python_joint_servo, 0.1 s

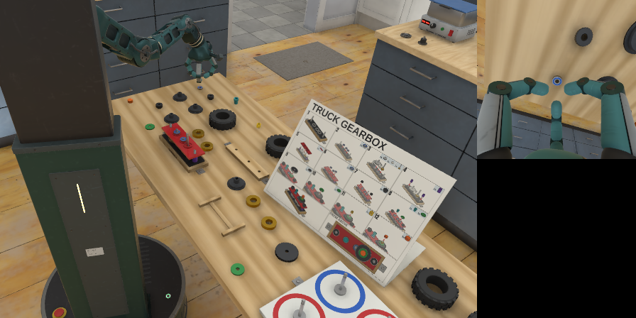R joints 41 41 57 -23 -65 -142, 489 -401 43, 0 0 -100, -26 96 0, 28, tips 0 -22 137, 19 11 137, -20 11 137. Torso joints 677. Base. Camera -987 -190 836, 75 -20 -63, -21 -98 5
arm.servo_j([0.708, 0.710, 0.992, -0.408, -1.130, -2.478])
arm.gripper.move(0.028)
arm.move_thumb(0.000, -0.022, 0.137)
arm.move_index(0.019, 0.011, 0.137)
arm.move_middle(-0.020, 0.011, 0.137)
torso.move(0.677)
base.move(0.000, 0.000, 0.000)

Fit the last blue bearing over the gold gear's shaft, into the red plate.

arm.servo_j([0.708, 0.709, 0.925, -0.422, -1.069, -2.447])
arm.gripper.move(0.029)
arm.move_thumb(0.000, -0.023, 0.137)
arm.move_index(0.020, 0.011, 0.137)
arm.move_middle(-0.020, 0.012, 0.137)
